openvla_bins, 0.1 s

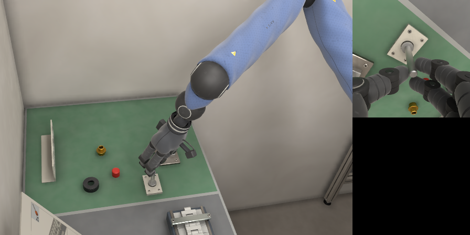R -67 137 1222, -39 64 67, -64 33 -69, 3, tips 0 -14 176, 15 14 178, -15 8 177. Base. Camera 1007, 9 -74 -66

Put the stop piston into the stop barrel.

128 127 127 128 128 128 0 128 129 127 128 127 128 128 127 128 128 128 128
